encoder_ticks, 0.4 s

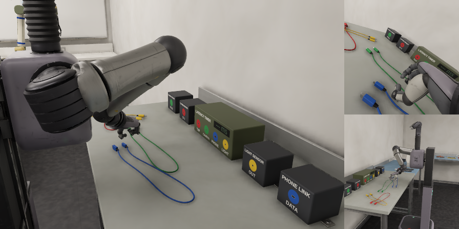R joints 106 -18 59 121 31 72 -28, 269 237 879, 4 39 -92, 94 30 17, 9, tips 14 24 90, 14 55 92, 5 36 63, -9 34 55. Torso joints 774. Base. Camera 88 -693 1292, 33 88 -33, 93 -36 -1
3254,1840,2723,3426,2403,2866,1727,9,14,24,90,14,55,92,5,36,63,-9,34,55,774,0,0,2048

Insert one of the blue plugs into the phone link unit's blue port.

3149,1828,2692,3368,2338,2887,1693,9,14,24,90,14,55,92,5,36,63,-9,33,55,772,0,0,2048
